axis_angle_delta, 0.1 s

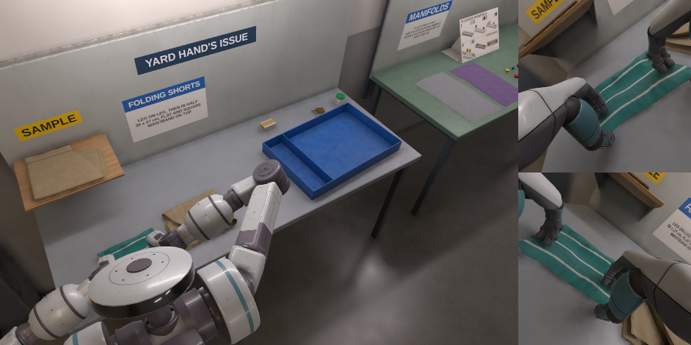R 573 -116 847, 9 1 -100, 99 13 9, 46, tips 21 25 153, 30 92 155, 6 92 154. L 565 82 847, 8 0 -100, -100 3 -8, 46, tips 21 -25 153, 30 -91 155, 6 -91 154. Base. Camera -400 28 2328, 57 -38 -73, -53 -85 2

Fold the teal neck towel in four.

right position: 0.0 0.0 -0.2; thumb: 0.0 0.0 0.0; index: 0.0 0.0 0.0; middle: 0.0 0.0 0.0
left position: 0.0 0.0 -0.2; gripper: 4.6; thumb: 0.0 0.0 0.0; index: 0.0 0.0 0.0; middle: 0.0 0.0 0.0
base: 0.0 0.0 0.0
